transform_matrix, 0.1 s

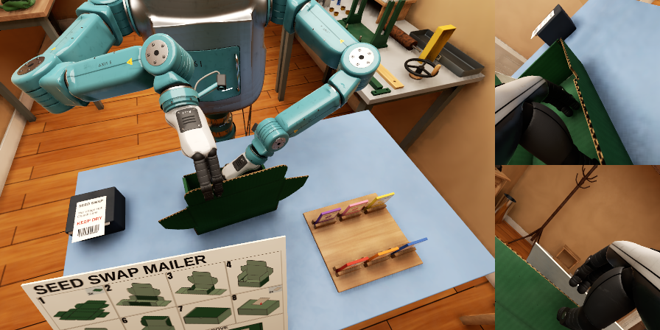R 620 -21 300, 38 7 -92, 91 15 39, 32, tips 15 24 124, 21 71 125, 4 71 125. L 465 31 17, 1 -1 -100, -30 95 -2, 84, tips 15 3 124, 21 -96 125, 4 -95 125. Base. Camera 844 6 667, -56 9 -82, 16 99 0
right matrix: -0.161 0.909 0.384 0.620 0.987 0.147 0.066 -0.021 0.004 0.389 -0.921 0.300; gripper: 0.032; thumb: 0.015 0.024 0.124; index: 0.021 0.071 0.125; middle: 0.004 0.071 0.125
left matrix: -0.955 -0.298 0.013 0.465 -0.298 0.955 -0.012 0.031 -0.009 -0.016 -1.000 0.017; gripper: 0.084; thumb: 0.015 0.003 0.124; index: 0.021 -0.096 0.125; middle: 0.004 -0.095 0.125
base: 0.000 0.000 0.000

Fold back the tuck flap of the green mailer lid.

right matrix: -0.161 0.920 0.358 0.620 0.987 0.150 0.058 -0.022 0.000 0.363 -0.932 0.277; gripper: 0.024; thumb: 0.015 0.029 0.124; index: 0.021 0.064 0.125; middle: 0.004 0.065 0.125
left matrix: -0.954 -0.299 0.002 0.464 -0.299 0.954 0.000 0.033 -0.001 -0.001 -1.000 0.006; gripper: 0.087; thumb: 0.016 0.001 0.125; index: 0.021 -0.097 0.125; middle: 0.002 -0.104 0.126
base: 0.000 0.000 -0.001
